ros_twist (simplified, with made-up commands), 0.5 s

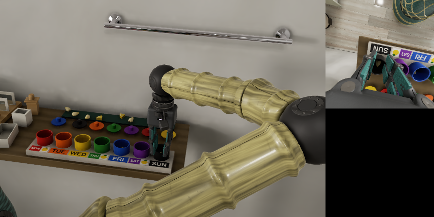R 596 -347 70, 1 0 -100, 8 100 0, 27. Camera -300 -463 714, 87 11 -49, 16 -99 5

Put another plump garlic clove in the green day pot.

twist: {linear: {x: 0.014, y: 0.008, z: 0.006}, angular: {x: 0.00, y: 0.00, z: -0.02}}
gripper: {position: 0.028}
